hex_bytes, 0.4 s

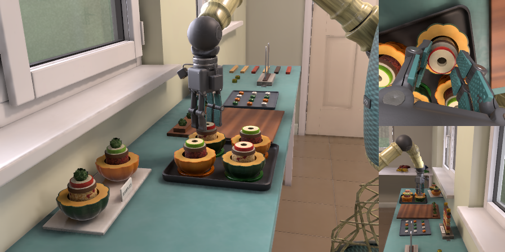R 34 332 1027, 0 100 0, 76 0 64, 43. Camera 431, -1 32 95, 100 4 0

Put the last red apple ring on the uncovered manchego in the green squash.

8017FE818800800800804
